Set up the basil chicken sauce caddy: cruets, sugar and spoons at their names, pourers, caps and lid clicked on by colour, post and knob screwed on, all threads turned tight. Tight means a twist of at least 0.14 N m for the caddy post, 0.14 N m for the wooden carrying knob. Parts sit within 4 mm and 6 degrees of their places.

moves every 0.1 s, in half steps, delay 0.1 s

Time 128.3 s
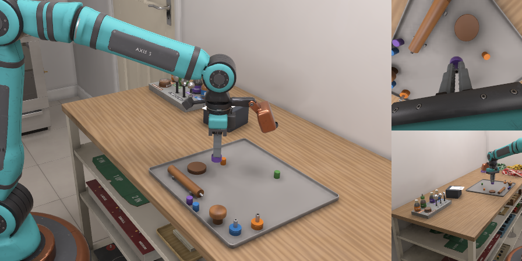C526 R514647529500600499507501600009

R482468677
R482468677
R482468679
R482468677
R482468677
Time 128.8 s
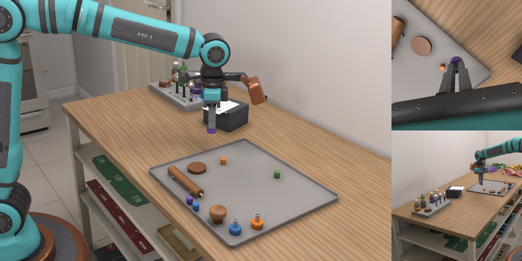C526 R511641562500600499506501600009

R482468677
R482468677
R482470679
R482470679502498499500
R484470678
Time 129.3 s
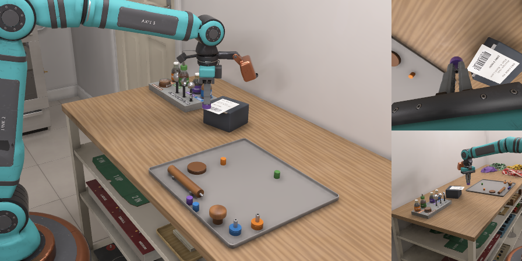C526 R508636596500600499506501600009

R482468677
R483468676
R483468676
R483470676
R483470676
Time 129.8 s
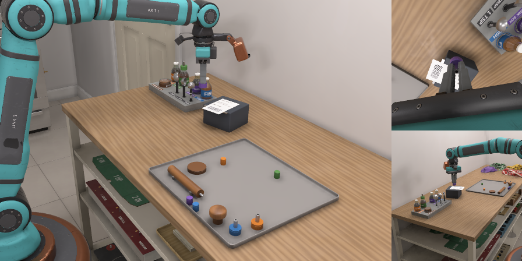C526 R506630629501600500505500600009

R481470675501498502500
R482474673
R482484661
R484498642
R489516604
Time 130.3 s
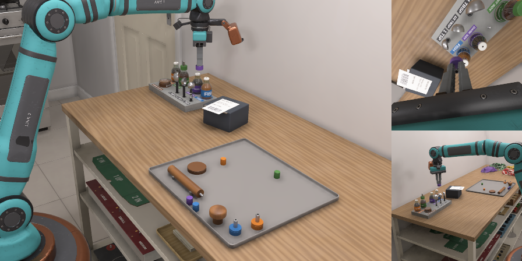C526 R503626661500600499504501600009

R492530564
R496528531
hold
R497506504
hold
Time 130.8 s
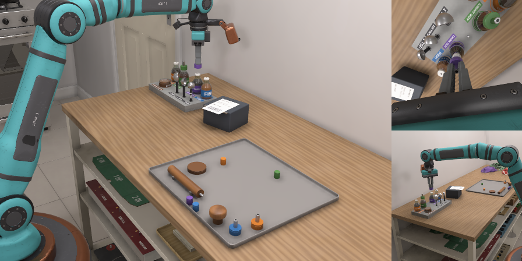C526 R502630672500600500504500600009

hold
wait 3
R500496496
R499496494
hold
hold
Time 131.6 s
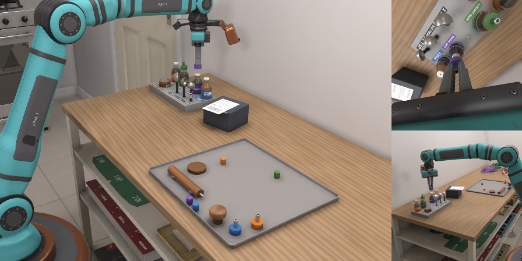C526 R502630672500600500504500600009

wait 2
R499510498
R499522498
R499530498
R499528498
R498524496
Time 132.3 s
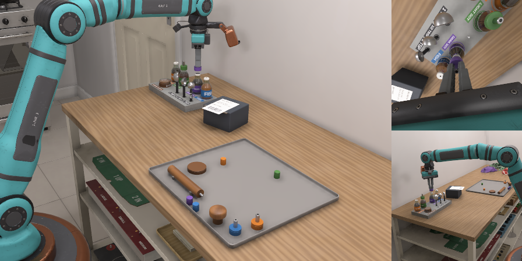C526 R502634672500600500504500600009

R498522496
hold
hold
hold
hold
